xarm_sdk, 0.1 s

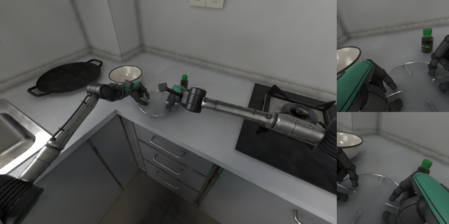R 643 0 12, 25 43 -87, 97 -15 20, 11, tips 15 28 125, 15 65 126, 6 44 74, -10 40 66, -22 39 60. L 660 99 11, 10 -50 -86, -97 15 -21, 10, tips 15 -29 124, 15 -64 126, 6 -43 74, -10 -40 66, -22 -39 59. Base. Head 0 35. Camera 169 0 432, 70 0 -71, 0 -100 0
right.set_servo_cartesian([642.9, -0.4, 12.1, 166.8, -26.7, 87.3])
right.set_gripper_position(97)
right.move_thumb(15.2, 28.2, 124.6)
right.move_index(15.3, 64.8, 125.7)
right.move_middle(6.0, 43.6, 74.5)
right.move_ring(-9.7, 40.1, 66.3)
right.move_little(-21.7, 38.8, 59.9)
left.set_servo_cartesian([660.4, 98.9, 10.5, -166.6, -27.6, -105.3])
left.set_gripper_position(88)
left.move_thumb(15.2, -28.9, 124.0)
left.move_index(15.3, -64.4, 125.6)
left.move_middle(6.2, -43.4, 74.5)
left.move_ring(-10.2, -40.3, 66.3)
left.move_little(-21.8, -39.4, 59.1)
base.move(0.0, 0.0, 0.0)
head.move(0.0, 34.6)

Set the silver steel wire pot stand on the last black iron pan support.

right.set_servo_cartesian([643.3, -0.7, 12.1, 166.8, -26.7, 87.2])
right.set_gripper_position(80)
right.move_thumb(15.2, 31.2, 124.6)
right.move_index(15.3, 62.0, 125.7)
right.move_middle(5.9, 43.5, 74.9)
right.move_ring(-9.7, 40.1, 66.4)
right.move_little(-21.5, 38.7, 60.2)
left.set_servo_cartesian([660.9, 99.0, 9.3, -166.6, -27.6, -105.2])
left.set_gripper_position(80)
left.move_thumb(14.8, -30.6, 124.1)
left.move_index(15.2, -61.7, 125.6)
left.move_middle(6.2, -43.3, 74.5)
left.move_ring(-10.2, -40.3, 66.5)
left.move_little(-21.6, -39.4, 59.1)
base.move(0.1, 0.0, 0.0)
